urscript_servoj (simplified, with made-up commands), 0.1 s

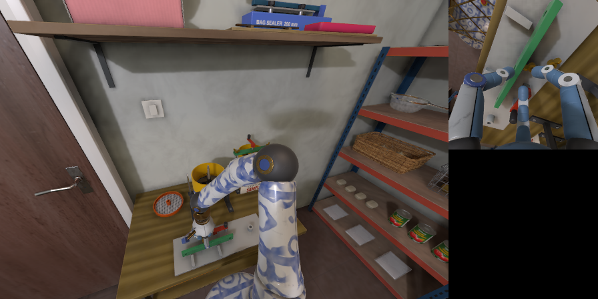R joints 30 33 52 129 -44 37 55, 397 89 917, 1 0 -100, 100 -1 1, 32, tips 0 -24 147, 21 12 147, -21 12 147. Torso joints 576. Base. Camera 25 123 1622, 80 -27 -53, -32 -95 0
servoj([0.5251, 0.5676, 0.9117, 2.2582, -0.7730, 0.6536, 0.9648])
rq_move(198)
set_thumb([0.000, -0.024, 0.147])
set_index([0.021, 0.012, 0.147])
set_middle([-0.021, 0.012, 0.147])
set_torso([0.576])
set_base([0.000, 0.000, 0.0000])

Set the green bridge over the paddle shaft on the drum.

servoj([0.4727, 0.6019, 0.8495, 2.2682, -0.8342, 0.6098, 1.0026])
rq_move(199)
